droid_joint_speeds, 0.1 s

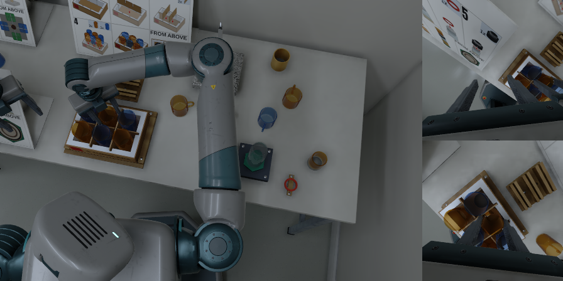R joints 99 6 -96 102 97 -84 65, 502 84 86, 0 0 -100, 50 -86 0, 57. L joints 125 58 -111 127 -70 87 -85, 457 297 187, 0 0 -100, 51 -86 0, 83. Torso joints 602. Base. Camera 35 -215 1150, 32 -3 -95, -5 -100 1

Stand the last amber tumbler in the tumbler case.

[-0.01, -0.01, 0.00, -0.01, 0.00, -0.01, -0.09, 0.36, 0.00, 0.00, 0.00, 0.00, 0.00, 0.00, 0.00, 0.36, -0.001, 0.000, 0.000, 0.00]
